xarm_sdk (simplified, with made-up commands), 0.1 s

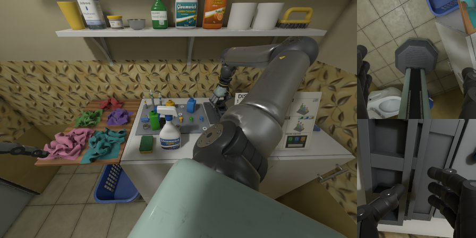R 185 -771 931, 2 0 -100, 69 72 1, 32, tips 0 -26 145, 23 24 147, 0 24 147, -23 23 147. L 485 29 1131, 0 0 -100, 0 -100 0, 126, tips 0 76 145, 23 -74 147, 0 -74 147, -23 -74 147. Base. Head -61 42. Camera 94 -76 1405, 36 -64 -68, -87 -49 0
right.set_servo_cartesian([185.1, -770.7, 930.8, 179.2, 0.7, 136.1])
right.set_gripper_position(216)
right.move_thumb(0.0, -25.7, 144.9)
right.move_index(23.0, 23.8, 146.8)
right.move_middle(0.0, 24.0, 147.0)
right.move_ring(-23.0, 23.4, 147.1)
left.set_servo_cartesian([484.8, 28.9, 1131.5, -179.9, 0.1, 0.0])
left.set_gripper_position(850)
left.move_thumb(0.0, 75.7, 144.9)
left.move_index(23.0, -74.0, 146.6)
left.move_middle(0.0, -74.0, 146.6)
left.move_ring(-23.0, -74.0, 146.6)
base.move(0.0, 0.0, 0.0)
head.move(-60.5, 42.4)

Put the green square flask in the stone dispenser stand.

right.set_servo_cartesian([185.6, -768.2, 930.8, 179.2, 0.6, 137.4])
right.set_gripper_position(215)
right.move_thumb(0.0, -26.1, 144.9)
right.move_index(23.0, 23.7, 146.8)
right.move_middle(0.0, 23.4, 147.0)
right.move_ring(-23.0, 23.6, 147.1)
left.set_servo_cartesian([484.5, 29.0, 1131.6, -179.9, 0.1, 0.0])
